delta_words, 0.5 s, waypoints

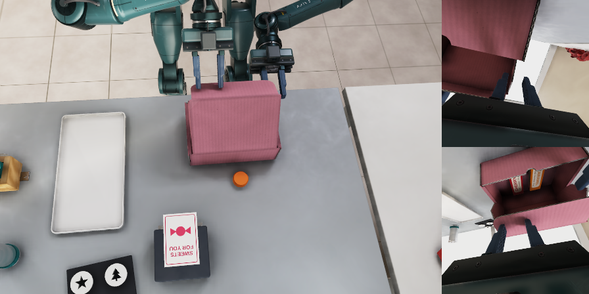R 7 668 441, 7 68 -73, 100 0 10, 40. L 175 733 457, 6 4 -100, 100 -1 6, 30. Base. Camera 1635, 5 92 39, 100 -5 0

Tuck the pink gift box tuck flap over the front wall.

R right 0 tipaway 0 L right 51 up 11 tipaway 12 tipleft 1 B500500500
